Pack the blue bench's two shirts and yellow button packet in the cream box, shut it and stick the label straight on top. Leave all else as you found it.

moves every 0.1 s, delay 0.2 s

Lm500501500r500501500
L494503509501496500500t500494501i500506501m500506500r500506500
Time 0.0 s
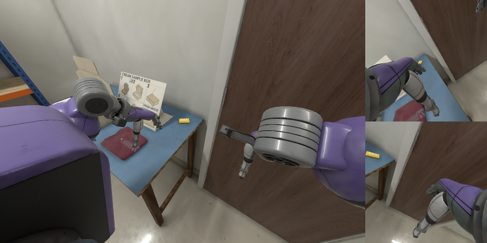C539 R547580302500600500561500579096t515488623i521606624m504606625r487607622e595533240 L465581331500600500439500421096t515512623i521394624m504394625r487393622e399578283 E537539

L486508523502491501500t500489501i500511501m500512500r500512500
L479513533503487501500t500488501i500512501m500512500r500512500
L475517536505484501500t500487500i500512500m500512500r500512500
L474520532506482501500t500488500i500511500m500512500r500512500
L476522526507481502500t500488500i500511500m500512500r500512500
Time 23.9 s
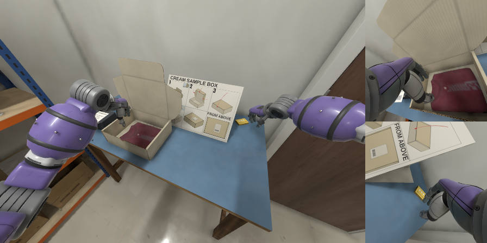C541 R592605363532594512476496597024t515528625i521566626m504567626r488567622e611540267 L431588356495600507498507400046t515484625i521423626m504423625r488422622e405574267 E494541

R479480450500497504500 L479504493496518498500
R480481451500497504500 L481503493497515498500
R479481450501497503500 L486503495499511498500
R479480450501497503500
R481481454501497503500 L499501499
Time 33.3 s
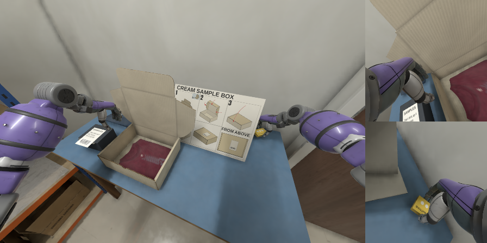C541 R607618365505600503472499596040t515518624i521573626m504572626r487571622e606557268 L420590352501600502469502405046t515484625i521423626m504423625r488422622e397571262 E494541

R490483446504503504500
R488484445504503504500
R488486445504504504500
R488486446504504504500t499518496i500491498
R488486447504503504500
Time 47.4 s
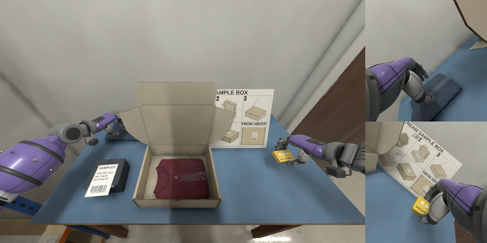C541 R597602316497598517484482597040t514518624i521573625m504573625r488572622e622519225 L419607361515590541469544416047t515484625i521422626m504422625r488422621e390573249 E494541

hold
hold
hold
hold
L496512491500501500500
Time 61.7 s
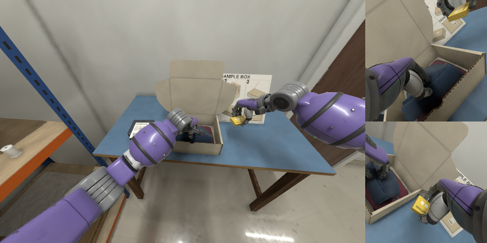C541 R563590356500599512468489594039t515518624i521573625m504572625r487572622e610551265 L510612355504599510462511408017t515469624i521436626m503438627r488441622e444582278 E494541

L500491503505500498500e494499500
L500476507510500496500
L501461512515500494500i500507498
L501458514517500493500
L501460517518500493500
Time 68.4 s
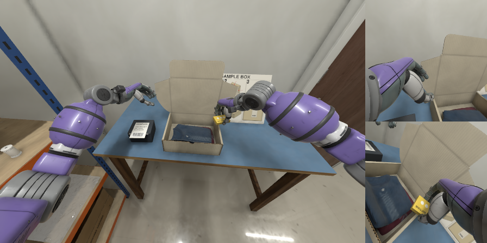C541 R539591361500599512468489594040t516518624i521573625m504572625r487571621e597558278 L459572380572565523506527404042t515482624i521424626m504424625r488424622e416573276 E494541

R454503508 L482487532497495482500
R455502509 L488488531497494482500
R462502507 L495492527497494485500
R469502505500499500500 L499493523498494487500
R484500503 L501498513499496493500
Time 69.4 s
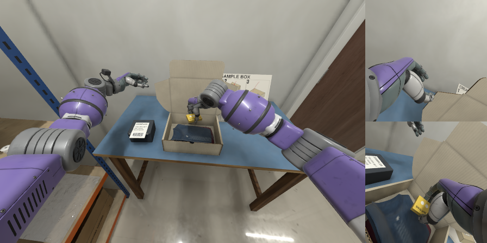C541 R511593367500599511467489594039t515518624i521573625m504572625r487572622e577563291 L451563400589535529525514404042t515482624i521425626m504424625r488424622e427555290 E494541

hold
hold
L501501500
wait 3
R504511499497504501500
R507523497494507501500e500505497
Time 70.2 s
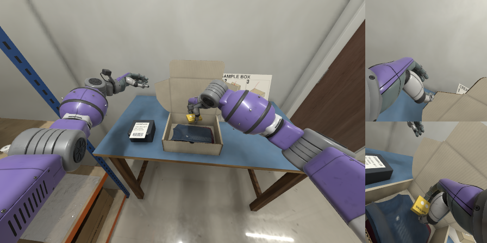C541 R511593366500599511467489594039t515518624i521573625m504572625r487572622e577563291 L451564400589535529525514404042t515482624i521425626m504424625r488424622e427555290 E494541

R508531497494508500500e500508496
R508534497495507500500e499510495
R505535498496505500500
R502530499
R500528499
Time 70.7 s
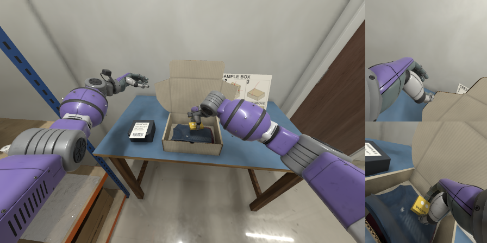C541 R515607365500600502478498598039t515518624i521573625m504572625r487572622e576566290 L451564400589535529525514404042t515482624i521425626m504424625r488424622e427555290 E494541

R500525500
R500514500
R500506500
R500501500
hold
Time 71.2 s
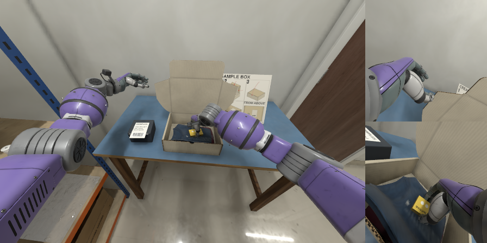C541 R515618365500600502479498598039t515518624i521573625m504572625r487572622e575571287 L451564400589535529525514404042t515482624i521425626m504424625r488424622e427555290 E494541

Rt500513498i500493499m500496499r501498500
Rt500504500i500498500m500498500r500499500
Rt500499500i500501500m500501500r500501500
Rt500499500i500501500m500501500
Rt500499500i500502500m500502500r500502500
Rt500498500i500502500m500502500r500503500
Rt500495500i500506500m500506500r500507500
Rm500506500r500508500
Rt500498500
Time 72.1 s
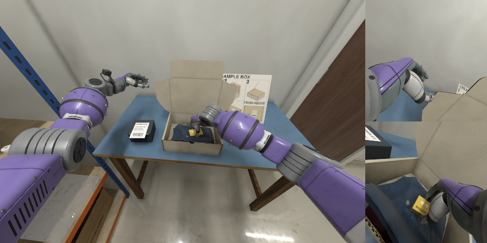C541 R515618365500600502479498598048t515514624i521577626m504577625r487577622e575571287 L451564400589535529525514404042t515482624i521425626m504424625r488424622e427555290 E494541

Rr500502500
R500501500
R500502500
R500504500
R500505500
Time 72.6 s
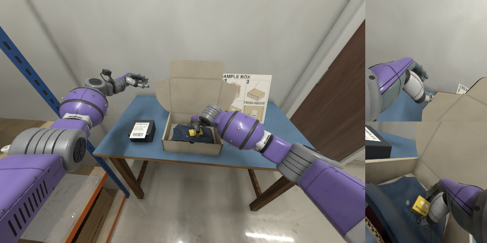C541 R515619365500600502479498598054t515512624i521581626m504581625r487582622e575571287 L451564400589535529525514404042t515482624i521425626m504424625r488424622e427555290 E494541

R500506501
R501507505t501501500
R502506510
R502506513t501504500
R502506515t500507500m500501500
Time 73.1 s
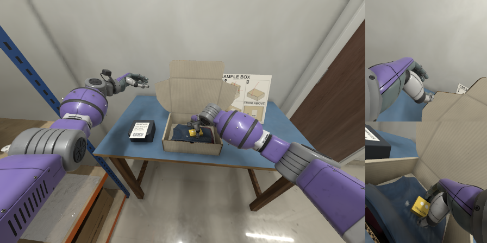C541 R515619367500600501479499598058t516508624i521581626m504581625r487582622e574571288 L451564400589535529525514404042t515482624i521425626m504424625r488424622e427555290 E494541

R502506515t499508500i500502500
R502506514501500500500t499509500
R502506509t499510500i499502500m500501500
Rt499507500i499500500
Rt499509500i500497500m500499500
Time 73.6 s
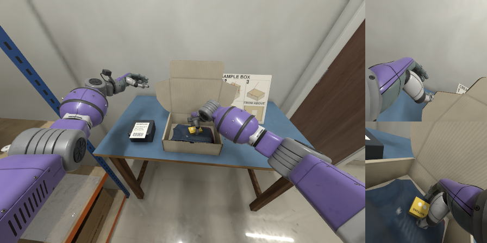C541 R516619373499600501479499598059t516508624i521581625m504581625r487582622e569570291 L451564400589535529525514404042t515482624i521425626m504424625r488424622e427555290 E494541

Rt499512500i500494500m500497500
R501504501t499513500
R501496499501496500500t499505501i500503501m500504501r500506501
R500487497502491500500t499488501i500517501m500518501r500515501
R499483495502487500500t500475499i500527499m500523500r501520500
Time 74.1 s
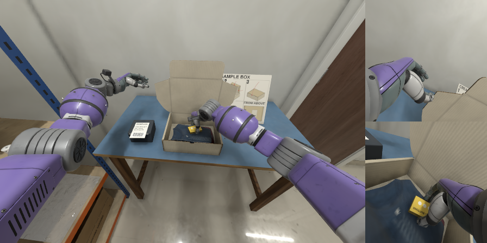C541 R516619373500600501478499598049t516513625i521576626m504579625r487582622e569570291 L451564400589535529525514404042t515482624i521425626m504424625r488424622e427555290 E494541

R498486493501485500500t500477497i500519498m500520499 L500499500
R499493492500485500500i500511498r500510499
R498498492500484500500i500504499e509494500
R498501493500484500500t500498500
R498500493500484500500i500501500
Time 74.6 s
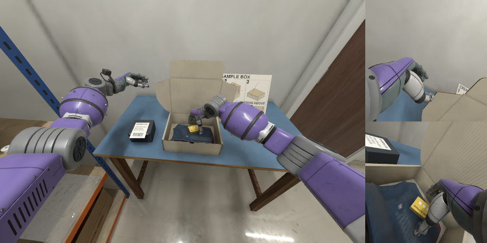C541 R515613369500600503452497588096t515489623i521605624m504606625r488606622e576566290 L451563400589535528525514404042t515482624i521425626m504424625r488424622e427554290 E494541

R498499492499484500500
R498500492499484500500
R498500492500484500500
R498500493500484500500
R498500493499484500500
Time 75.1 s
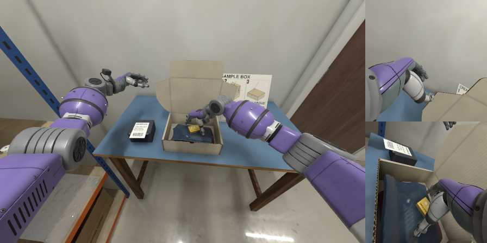C541 R514613366499600502431498572096t515488623i521605625m504606625r487606622e577565290 L451563400589535529525514404042t515482624i521425626m504424625r488424622e427554290 E494541

R497501493499484500500
R498506494500485500500
R499511496500486500500
R500515497500489500500
R500514499500493500500
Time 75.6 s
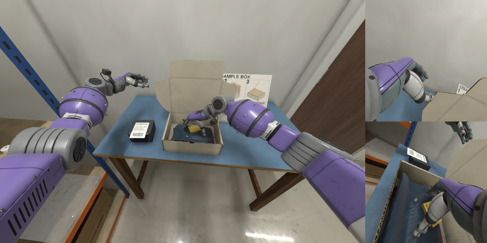C541 R513615362499600502412498547096t515488623i521605625m504606625r487606622e576565290 L451563400589535529525514404042t515482624i521425626m504424625r488424622e427554290 E494541

R500513500
R500510501500499500500
hold
hold
Rm500501500
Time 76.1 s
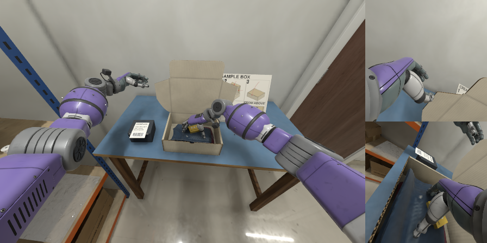C541 R513619362498600502409497541096t515487623i521605625m504606625r487606622e573567291 L451563400589535529525514404042t515482624i521425626m504424625r488424622e427554290 E494541

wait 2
R501504499
R500502500m499502501
R500501502t499502501
R501502504
R501502506
R501502508
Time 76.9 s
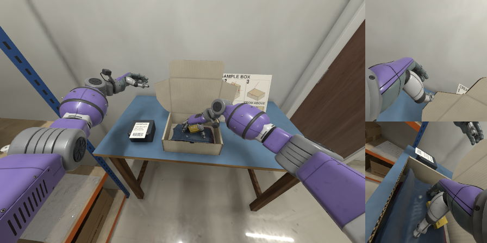C541 R513619363498600502409497541096t516487623i521605625m504607626r487606622e573567291 L451563400589535529525514404042t515482624i521425626m504424625r488424622e427554290 E494541

R501502509
R502502508m500499500
R501502505t498501500
Rm499498500
hold
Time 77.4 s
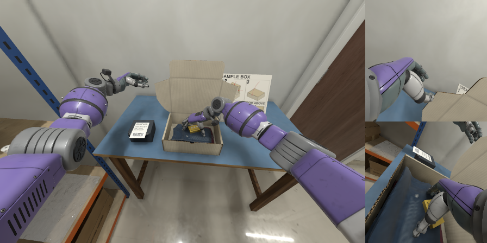C541 R513619366498600502409497541096t516488623i521605625m504608625r487606622e570566293 L451563400589535529525514404042t515482624i521425626m504424625r488424622e427554290 E494541

hold
Rt498502501
hold
Rt498502500m500498500
R501494501t499506502i500495501m500494500r500496500
R501479501t499508501m500489500r500490500
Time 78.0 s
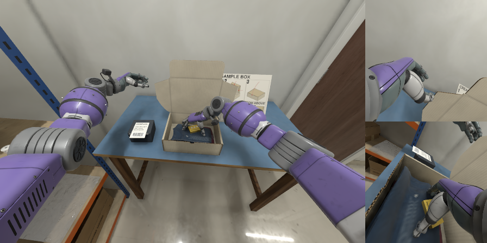C541 R513619366498600502409497541096t515488623i521605625m504607625r487606622e570566293 L451563400589535529525514404042t515482624i521425626m504424625r488424622e427554290 E494541

R498468499499503500500t500507501i500496500m500495500r500495500e510485503
R494467497499508499500i500501499m500495500r500497499
R490476495498513499500i500503498r500498500
R487487494498517499500i500504498
R486495494498519498500
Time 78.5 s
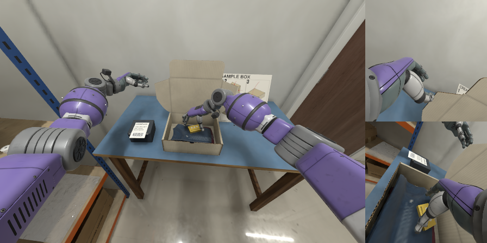C541 R512608366499600501411499546086t515496624i521595627m504598625r487599622e573561294 L451563400589535529525514404042t515482624i521425626m504424625r488424622e427554290 E494541

R486498494497519498500t500500499
R485498494497518499500t500503501i500505499m500498500
R485498494498519499500t500501500i501508498m501500500
R486498494498519499500i501504498m500501500
R486498494498519499500t500499499m500501500
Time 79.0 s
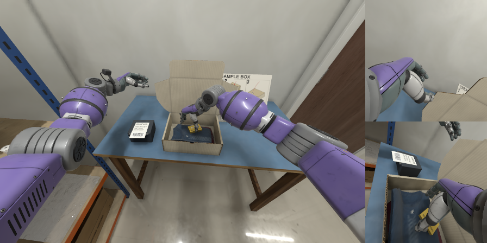C541 R504604362502600496433504574082t515499625i520597627m504595625r487597622e572560294 L451563400589535529525514404042t515482624i521425626m504424625r488424622e427554290 E494541

R486498494498518498500i500497499
R485498494497519498500t500502500i500499500m500499500
R486498494497519498500t500499500i500497500m499500500
R486498494498519499500t500499500m500501500
R486498494498518499500m500501500e481497505
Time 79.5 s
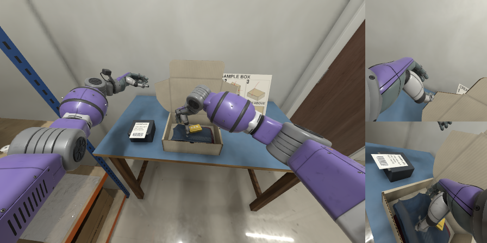C541 R497603359502600491463509593083t515499624i521598625m504596625r487597622e564561297 L451563400589535529525514404042t515482624i521425626m504424625r488424622e427554290 E494541

R486499494498518498500
R489504496498514498500
R494515497499508499500
R499519499
R500517500
